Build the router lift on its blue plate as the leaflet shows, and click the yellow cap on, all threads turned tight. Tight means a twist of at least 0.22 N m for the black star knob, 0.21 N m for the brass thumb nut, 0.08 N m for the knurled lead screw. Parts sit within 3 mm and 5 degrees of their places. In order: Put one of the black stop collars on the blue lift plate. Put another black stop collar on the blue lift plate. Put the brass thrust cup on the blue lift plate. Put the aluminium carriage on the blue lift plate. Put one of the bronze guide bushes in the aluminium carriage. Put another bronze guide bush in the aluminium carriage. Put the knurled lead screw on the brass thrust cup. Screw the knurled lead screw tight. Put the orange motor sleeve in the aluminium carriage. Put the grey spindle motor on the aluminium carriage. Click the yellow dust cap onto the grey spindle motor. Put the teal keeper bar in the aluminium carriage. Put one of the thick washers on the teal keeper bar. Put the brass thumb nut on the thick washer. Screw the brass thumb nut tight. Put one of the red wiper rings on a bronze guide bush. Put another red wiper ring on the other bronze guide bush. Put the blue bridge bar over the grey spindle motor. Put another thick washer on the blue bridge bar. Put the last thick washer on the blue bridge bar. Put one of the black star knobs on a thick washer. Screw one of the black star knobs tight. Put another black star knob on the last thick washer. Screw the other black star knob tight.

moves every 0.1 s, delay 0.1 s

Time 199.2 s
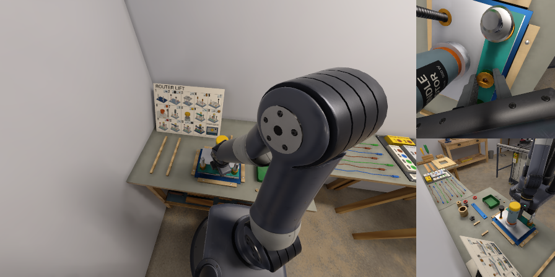C552 R515659332500598520539519410028e531527285 E509552

hold
R501500500501501501500
R501500500
hold
hold
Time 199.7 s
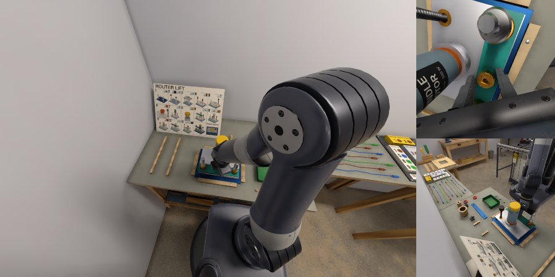C552 R515659332499598521538520410038e531527284 E509552

hold
R501484497
R504467493500500500522
R520461490
R538465489
R552477494
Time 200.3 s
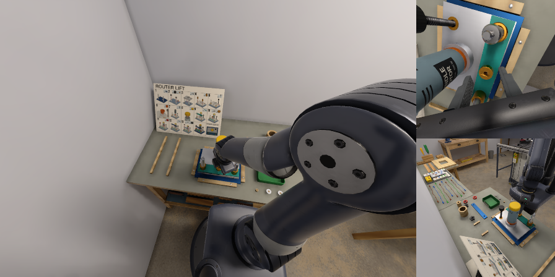C552 R518648330499598521538520410053e539523270 E509552

R560490500499500500500
R561500505496499503500
R560505507494498506500
R560509508493497507500
R560511508492496508500
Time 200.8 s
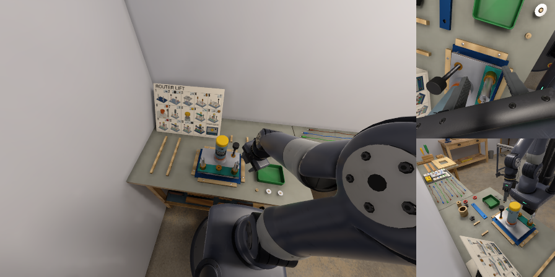C552 R548642330492598516538518409060e544523264 E509552

R559513508491496509500
R560515509490496510500
R560517509489495510500
R559518509489495510500
R559519510489495510500
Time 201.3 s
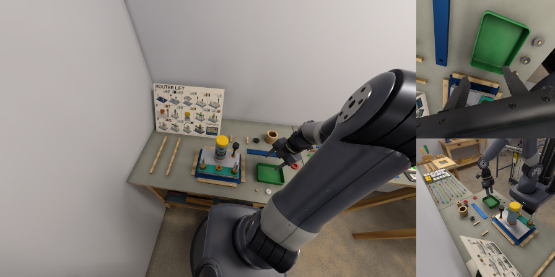C552 R580649334473596498543510410060e563530289 E509552

R557519510490495509500
R556520510490495509500
R554521510491495508500
R545521508493496506500
R533518506495497503500
